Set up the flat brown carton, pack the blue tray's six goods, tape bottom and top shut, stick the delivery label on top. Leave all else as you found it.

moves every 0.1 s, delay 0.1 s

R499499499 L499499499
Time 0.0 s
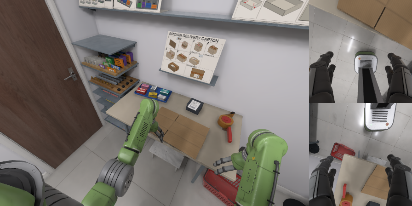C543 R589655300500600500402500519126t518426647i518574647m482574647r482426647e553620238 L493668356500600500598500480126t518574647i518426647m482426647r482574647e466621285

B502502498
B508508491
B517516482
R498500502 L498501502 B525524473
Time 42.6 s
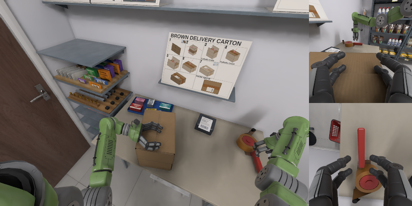C543 R653673329499600500403499526044t518470647i518530647m482530646r482470647e597616277 L504638335597522486486500401074t519545646i518455647m482455647r482544646e450627267

hold
Lr500495500
hold
R498499500
R498499501 Lr500496500
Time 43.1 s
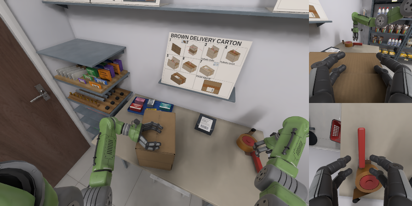C543 R653673329500600500403500526044t518470647i518530647m482530646r482470647e597617277 L504638335597522486485500401074t519545646i518455647m482455647r482544647e450627267

hold
hold
hold
R497521501t500503500i500496500m500497500r500503500 Lr500497500
R496540503t500505500i500495500m500495500r500505500
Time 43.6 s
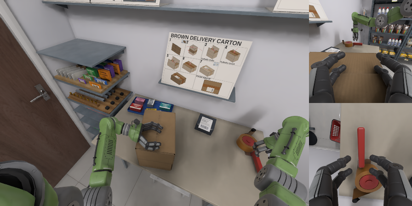C543 R653673330500600500403500526044t518470647i518530647m482530646r482470647e597617277 L504638335597522486485500401074t519545646i518455647m482455647r482544647e450627267

R496540502t500505500i500495500r500505500
R499524502t500505500i500495500m500495500r500505500 Lr500498500
R499512500t500505500i500495500m500495500r500505500
Rt500505500i500495500r500505500
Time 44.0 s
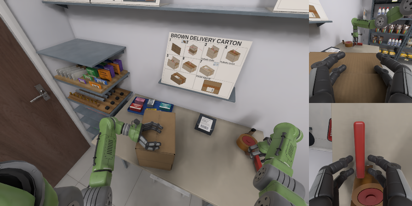C543 R652687330499600500403499526031t518476647i518524647m482524646r482476647e597618277 L504638335597522486486500401074t519545646i518455647m482455647r482545647e450627267

R499500500500500499500t500505500i500495500m500495500r500505500
Rt500505500i500495500m500495500r500505500 Lr500498500
Rt500505500i500495500r500505500
Rt500501500i500495500m500495500r500505500 Lm500498499
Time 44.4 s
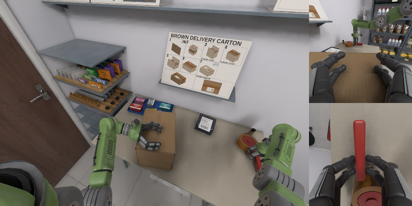C543 R652688330500600500403500526020t518482647i518518647m482519646r482482647e597618277 L504638335597522486486500401074t519545646i518455647m482455647r482544646e450627267

Ri500499500m500498500r500500499 Lr500499500
Rt500510496i500485494m500487495r500514495
Rt500520491i500472486m500474487r500527487 Lm500498500
Rt500527486i500464479m500465480r500537479
R499496500m500466481r500535480
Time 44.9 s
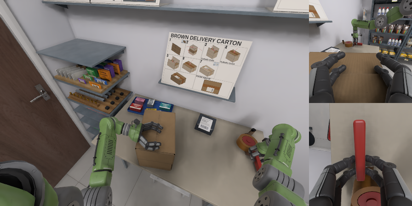C543 R652688330500600500403500526016t518484646i518516646m482516646r482484646e597618277 L504638335597522486485500401074t519545646i518455647m482455646r482545646e450627267

R498492500t500525487 Lr500500501
R498480500
R495468501501501501500t500524488 Lm500497501
R486459505504503504500
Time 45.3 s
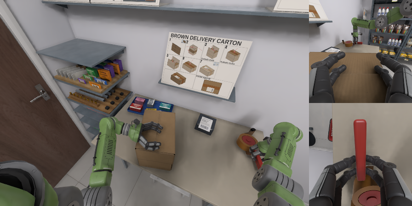C543 R651681330500600500404500526015t518485645i518516646m482516646r482485646e596618277 L504638335597522486485500401074t519545646i518455647m482456646r482545647e450627267

R475455509506505507500
R461457513509508510500
R450462517511510512500 Lm500496500
R443468518511510515500
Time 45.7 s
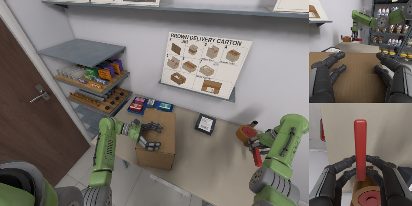C543 R637665335489599511408485536015t518485645i518516646m482516646r482485646e591620275 L504638335597522486486500401074t519545646i518455647m482455647r482545647e450627267

R441470519511510516500 Lr500501500
R440472518509511518500
R440473517507511519500
R440473516504510520500e485499496
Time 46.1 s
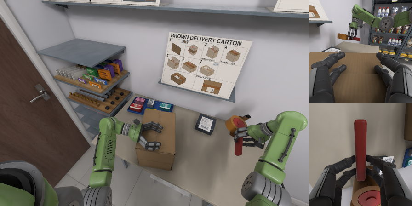C543 R612654343470592526420461546015t518485645i518516646m482516646r482485646e583620272 L504638335597521486486500401074t519545646i518455647m482455647r482545647e450627267

R440471516503509520500 Lm500495500
R441469516501508521500
R441468516499508521500 Lr500501500
R442467517497507522500
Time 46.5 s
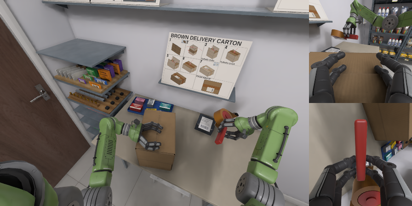C543 R588643350449580531441441555015t518485645i518516646m482516646r482484646e578618272 L504638335597521486486500401074t519545646i518455647m482455647r482545647e450627267

R442466518496506522500 Lr500502500
R444465518495504522500
R444464519494503522500
R445463520493502522500 Lm500494499
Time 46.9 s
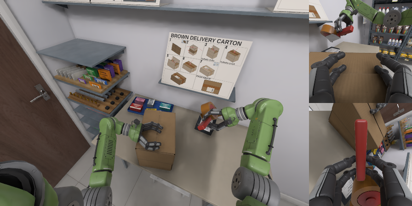C543 R565629358429564529465432564015t518485645i518516646m482516646r482484646e573612276 L504638335597521486486500401074t519545646i518455647m482455647r482545647e450627267

R446462520493501522500e492490517
R447462521492500522500e492490519
R448462522491499522500e491489521
R448461523490499522500
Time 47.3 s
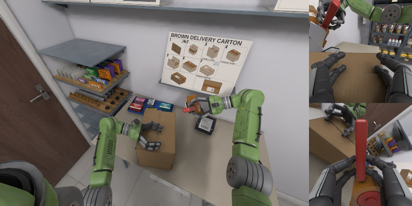C543 R543613367412543522486434574015t518485645i518516646m482516646r482484646e570607284 L504638335597521486486500401074t519545646i518455647m482455646r482545646e450627267

R448461523490499522500 Lm500494500r500503500
R448461523489500522500
R448462523488500522500
R449464521487500522500
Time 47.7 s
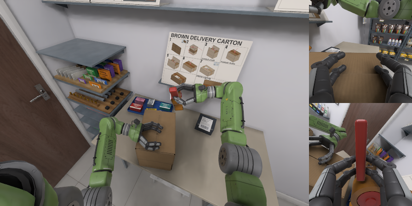C543 R521598376403517515504446584015t518485645i518516646m482516646r482484646e564601293 L504638335597521486486500401074t519545646i518455647m482455646r482545646e450627267

R454468519487499520500
R471479511491500513500t500523489m500466480
R488490504 Lm500493500
hold
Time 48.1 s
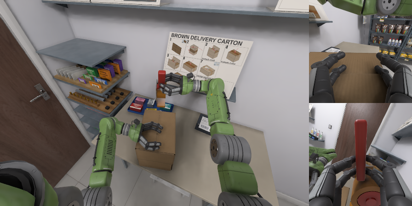C543 R509589381401501513511460591015t518485646i518516646m482515646r482484646e560598297 L504638335597521486486500401074t519545646i518455647m482455646r482545646e451627266

hold
Lr500503501
hold
R501498499 Lm500493500
hold
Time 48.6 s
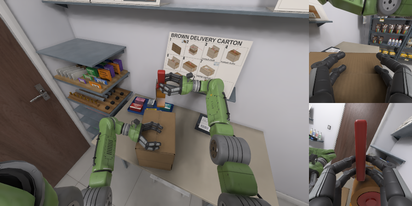C543 R509589381401500513512460591015t518485646i518516646m482515646r482484646e559599297 L504637335597521486486500401074t519545646i518455647m482455647r482545647e450627267

hold
hold
R499513504498500501500 Lm500493500
R499527509495500501500 Lr500504500
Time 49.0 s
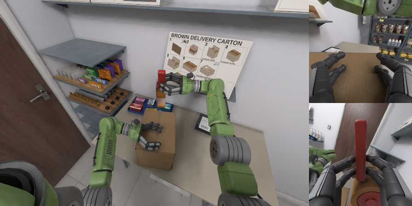C543 R509589381401500514512460591015t518485646i518516646m482515646r482484646e559599297 L504637335597521486486500401074t519545646i518455647m482455647r482545647e450627267

R498535511492500501500
R499531510492500501500
R499526507489500501500
R500516503486500502500
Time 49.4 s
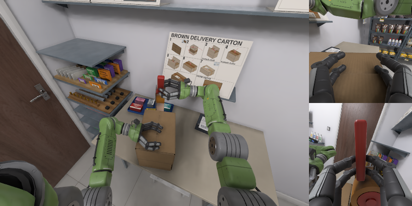C543 R508603386401500513512471595015t518485646i518516646m482516646r482484646e560598301 L504637335597521486486500401074t519545646i518455647m482455647r482545647e450627267

R500506500483501502500e500504502 Le500500501
R500500499482501502500e500503499 Lr500503499
R500497499487500501500m500463479r500531482
R500494500493500501500r500528484
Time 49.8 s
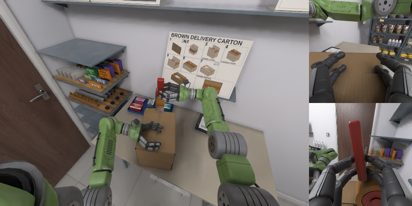C543 R508605386401500514514493599015t517483646i518515646m482520646r482488645e559599302 L504638335597521486486500401074t519545646i518455647m482455647r482546647e450626266

R500487500
R500478499
R499471498 Lr500502500
R499472498 Lm500492499
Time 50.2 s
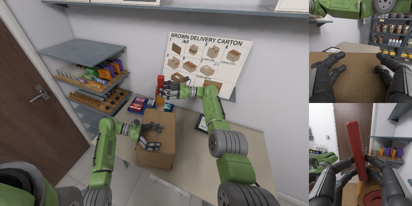C543 R509600387401500514514494599015t516483646i518515646m482520646r482488645e559596302 L504638334597521486486500401074t519545646i518455647m482455647r482546646e450626266

R500477501
R500483503
R500490500500500500500
R499496495505500500500 Lr500502501
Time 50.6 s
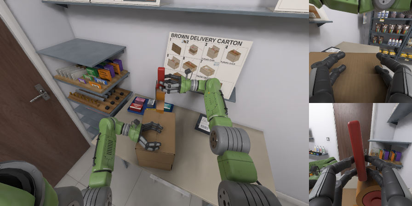C543 R509591388401500514514494599015t517484646i518515646m482519646r482487645e560593303 L504638335597521486486500401074t519545646i518455647m482454646r482546646e450626266

R499499494508500499500
R499499493508500499500
R497500477506499500500m499463479r499531483
R495501458505499500500 Lm500494500
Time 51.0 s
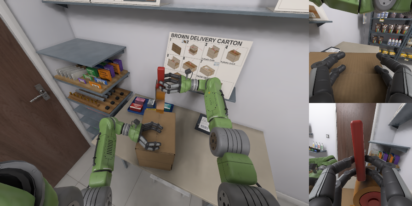C543 R508591386401500514514483598015t518484646i518515646m482517646r482485646e559598299 L504638335597521486485500401074t519545646i518455647m482454646r482545647e450626267

R493501446505500500500i499467481m499464479r499531483
R492500443504500500500t502526487i499468481r499528484
R492503443503499500500i499467481m499463478r499530483
R493503448504498499500 L499505500
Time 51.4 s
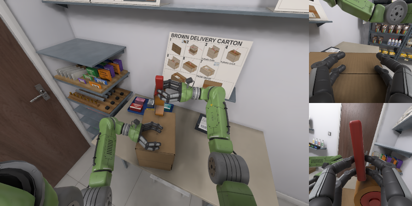C543 R505591365401500515515475596015t518483646i518515646m482517645r482485646e556613279 L504638335597521486485500401074t519545646i518455647m482453647r482544647e450626267

R496503466i499467481m499464479r499532482 L498497502m500496500
L496488505500499501500r500504500
L485485514m500498500
R500502501 L472490523m500504500r500499499
